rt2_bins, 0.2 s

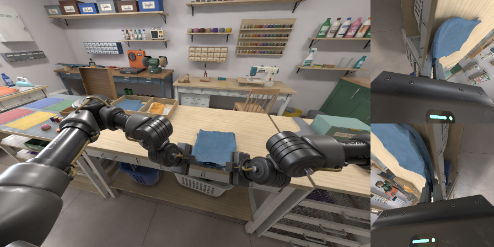R 491 -65 999, 53 42 -74, -81 -1 -58, 6. L 491 63 999, 54 -40 -74, 81 1 58, 6. Base. Camera 137 20 1450, 80 19 -57, 23 -97 0

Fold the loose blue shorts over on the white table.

0 117 128 137 128 138 128 241 117 128 138 128 137 128 241 128 128 128
